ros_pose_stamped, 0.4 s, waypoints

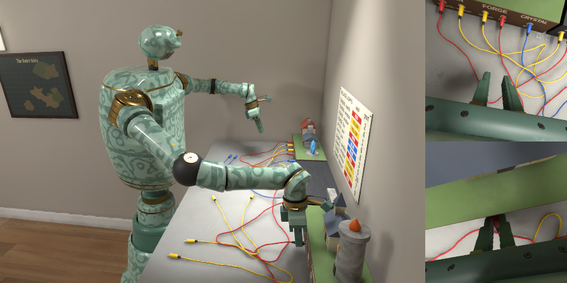R 609 -337 46, 12 0 -99, -1 -100 0, 11. L 468 328 168, 34 -1 -94, -2 -100 0, 21. Base. Camera 518 -1057 641, -20 91 -36, 98 20 -5
right_pose: {position: {x: 0.6088, y: -0.3373, z: 0.0456}, orientation: {x: 0.998, y: -0.003, z: 0.060, w: 0.002}}
right_gripper: {position: 0.0112}
left_pose: {position: {x: 0.4678, y: 0.3282, z: 0.1680}, orientation: {x: 0.985, y: -0.008, z: 0.172, w: 0.002}}
left_gripper: {position: 0.0212}
base: {forward: 0.0000, left: 0.0000, turn_left: 0.000}

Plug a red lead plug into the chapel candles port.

right_pose: {position: {x: 0.6236, y: -0.3378, z: 0.0453}, orientation: {x: 0.998, y: -0.004, z: 0.065, w: 0.000}}
right_gripper: {position: 0.0000}
left_pose: {position: {x: 0.4687, y: 0.3281, z: 0.1677}, orientation: {x: 0.985, y: -0.008, z: 0.172, w: 0.002}}
base: {forward: -0.0001, left: 0.0000, turn_left: 0.000}
